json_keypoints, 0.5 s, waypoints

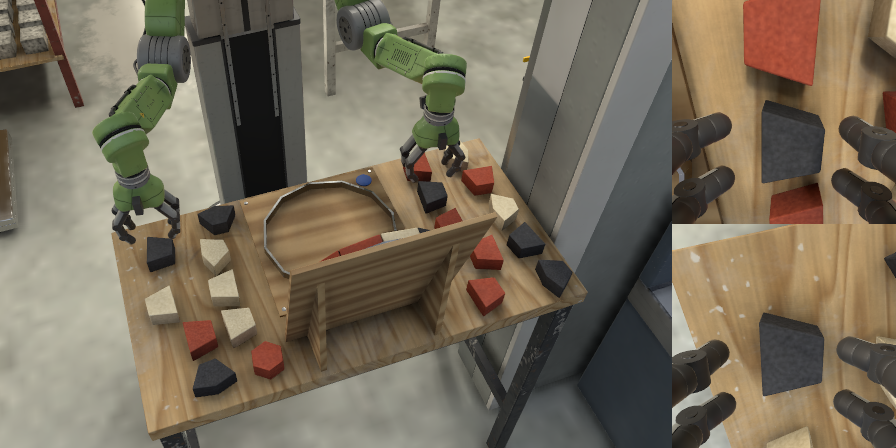R 429 -344 85, 0 0 -100, 18 98 0, 63, tips 18 -40 147, 18 39 147, -18 39 147, -18 -39 147. L 471 256 84, -1 0 -100, 14 99 0, 63, tips 18 40 146, 18 -39 146, -18 -39 146, -18 39 146. Base. Camera 1384 -296 1161, -60 22 -77, 35 94 0
{"right": {"points": [428.8, -344.1, 205.5, 421.1, -385.2, 85.5, 436.1, -303.2, 85.5], "thumb": [18.4, -39.9, 146.6], "index": [18.4, 39.4, 146.5], "middle": [-18.4, 39.4, 146.5], "ring": [-18.4, -39.5, 146.6]}, "left": {"points": [471.3, 256.8, 204.0, 476.7, 297.4, 83.7, 464.7, 215.3, 84.2], "thumb": [18.4, 39.8, 146.2], "index": [18.4, -39.2, 146.4], "middle": [-18.4, -39.2, 146.4], "ring": [-18.4, 39.2, 146.4]}, "base": [0.0, 0.0, 0.000]}

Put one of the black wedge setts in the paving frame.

{"right": {"points": [425.1, -345.9, 206.5, 417.6, -386.8, 86.4, 432.7, -304.8, 86.5], "thumb": [18.4, -40.1, 146.6], "index": [18.4, 39.5, 147.0], "middle": [-18.4, 39.5, 147.0], "ring": [-18.4, -39.5, 147.0]}, "left": {"points": [467.5, 255.1, 206.3, 473.3, 295.9, 86.2, 461.3, 213.7, 86.4], "thumb": [18.4, 39.1, 146.3], "index": [18.4, -39.5, 146.1], "middle": [-18.4, -39.5, 146.1], "ring": [-18.4, 39.6, 146.1]}, "base": [20.1, 14.3, -0.015]}
